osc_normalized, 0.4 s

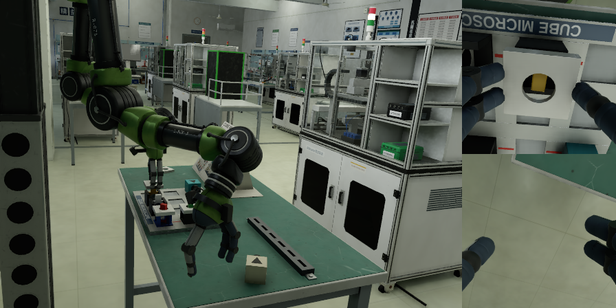R 267 -549 128, 0 0 -100, 91 42 0, 76, tips 0 -47 145, 12 46 147, -12 46 147. L 276 86 87, -1 -1 -100, 0 100 -1, 55, tips 0 36 145, 12 -36 147, -12 -36 147. Base. Camera 16 -1213 530, 38 89 -24, 93 -37 7

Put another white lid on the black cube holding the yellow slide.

[0.000, 0.000, 0.000, 0.000, 0.000, 0.000, -0.21, 0.000, 0.000, 0.000, 0.000, 0.000, 0.000, 0.000, 0.000, 0.000, -0.001, 0.001, -0.084, -0.026, 0.002, 0.014, 0.36, 0.000, 0.000, 0.000, 0.000, 0.000, 0.000, 0.000, 0.000, 0.000, 0.000, 0.000, 0.000]
